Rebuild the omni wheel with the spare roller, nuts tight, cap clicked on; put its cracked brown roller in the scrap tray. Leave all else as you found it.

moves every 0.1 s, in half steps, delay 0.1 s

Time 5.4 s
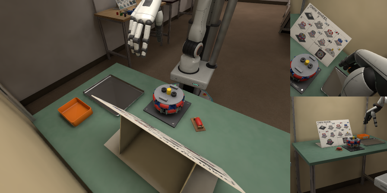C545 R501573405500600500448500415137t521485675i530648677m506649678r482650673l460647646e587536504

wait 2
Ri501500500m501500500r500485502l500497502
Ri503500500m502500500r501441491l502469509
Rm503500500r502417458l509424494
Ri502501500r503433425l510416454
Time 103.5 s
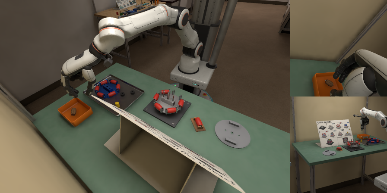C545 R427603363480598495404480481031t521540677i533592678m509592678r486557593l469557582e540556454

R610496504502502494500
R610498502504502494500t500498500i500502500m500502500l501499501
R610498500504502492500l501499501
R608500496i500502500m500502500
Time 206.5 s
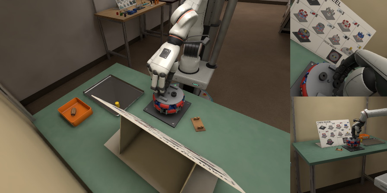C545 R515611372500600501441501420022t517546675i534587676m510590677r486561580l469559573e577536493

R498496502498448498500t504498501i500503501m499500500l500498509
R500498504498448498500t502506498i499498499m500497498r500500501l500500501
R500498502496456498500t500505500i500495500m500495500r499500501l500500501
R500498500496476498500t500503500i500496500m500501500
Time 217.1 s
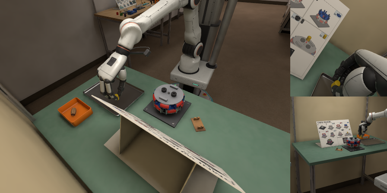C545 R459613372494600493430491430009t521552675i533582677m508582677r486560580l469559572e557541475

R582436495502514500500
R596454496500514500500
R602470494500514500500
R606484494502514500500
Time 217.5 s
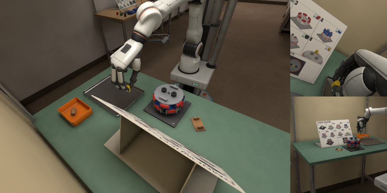C545 R479603370493600493422490438009t521552675i533582677m508582677r486560580l469559572e568537482

R606494492502514498500
R608500492502514498500
R606500494502514498500
R606500494502514498500
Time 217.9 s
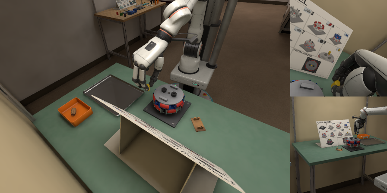C545 R501602368492599494416490447009t521552675i533582677m508582677r486560580l469559572e575536488

R600500494502512498500
R580502495502510498500
R556502497502506498500
R530504498
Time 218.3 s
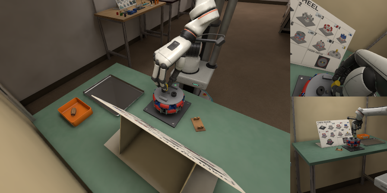C545 R519602367491599495412489454009t521552675i533582677m508582677r486560580l469559572e577536491

R510502500502500496500
hold
hold
hold
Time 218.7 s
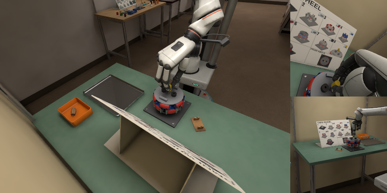C545 R520602367492600496412491454009t521552675i533582677m508582677r486560580l469559572e577536490

hold
hold
R498500502
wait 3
R504510504
R508520504
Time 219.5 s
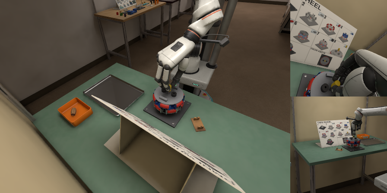C545 R520603367492600496412491454009t521552675i533582677m508582677r486560580l469559572e577536490

R504518504
R496510502500498500500
R494504504500486500500
R496504504500470500500i499493498m500493498r500501499
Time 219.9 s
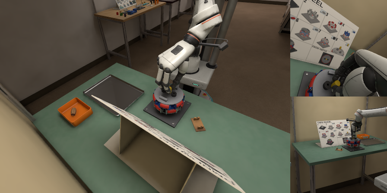C545 R520607368492600496414491450009t521552675i533582677m508582677r486560580l469559572e577536491

R498500504500464500500
R500502504500462500500
R500502504498462500500
R498504504498466498500
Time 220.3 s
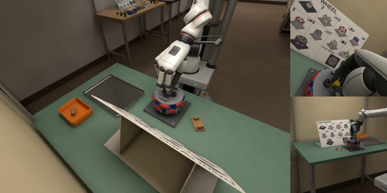C545 R520607368493600495431491428009t522551675i533581677m508581677r486561579l469559572e579536496

R498502502498480498500
hold
hold
R500500502
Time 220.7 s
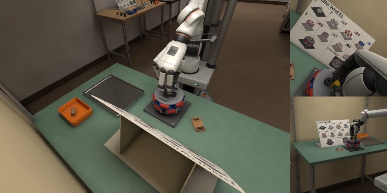C545 R520608368495600493438492422009t522551675i533581677m508581677r486561579l469559572e579536497

Rt499510497i499495498m500496498
Rt500503499i500498499m500499499
Rt500499500i500501500m500501500
Ri500501500m500501500
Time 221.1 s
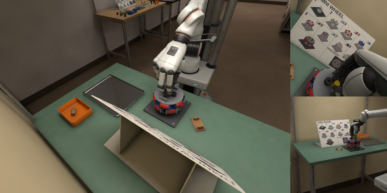C545 R520608368495600493437491422011t522550676i534582677m508583677r486561579l469559572e579536497

Rt500498500i500502500m500502500
Rt500498500i500503500m500502500
Rt500495500i500506500m500506500r500499502l500499502
Rt500495500
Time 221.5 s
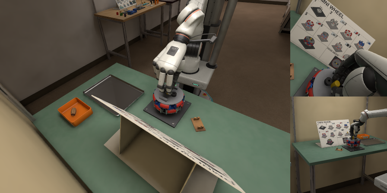C545 R520608368495600493437491422018t522547676i534586677m508586677r486560580l469559572e579536497

Rt500496501r500497508l500499506
Rr500498506l502496506
R500496502t500496501i500504501m500504501l501498507
R500478502498500502500t500497500r500500503l501499506
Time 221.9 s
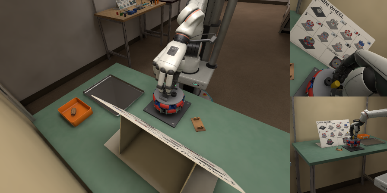C545 R520608368495600493437491422027t521542677i534590678m508590678r486558587l470555580e579536497

R498460500i500503500r500500503l500501504
R488464486498500502500r500500503l501500503
R478480474r500500503
R478498474r500500503
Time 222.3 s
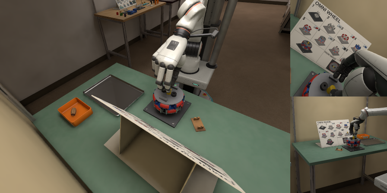C545 R517601365493599492438490423032t521540676i534593678m508593678r486558591l470555584e578536495

R484506482
R492510492r500499502
R498508498
R498512502
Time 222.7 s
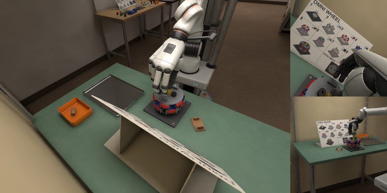C545 R515602362494599492438490422032t521540676i534593678m508593678r486557594l470555585e577536491

R498514500
R496516500
R498516500
Rt499499501
hold
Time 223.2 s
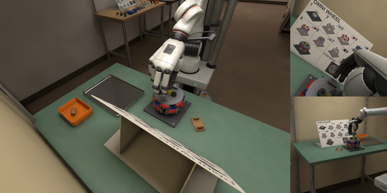C545 R515603362494599492438490422032t521540676i534593678m508593678r486557594l470555585e577536491

R500504504
R504494510
R516490524
R525494534t499500500i500498500m501498499
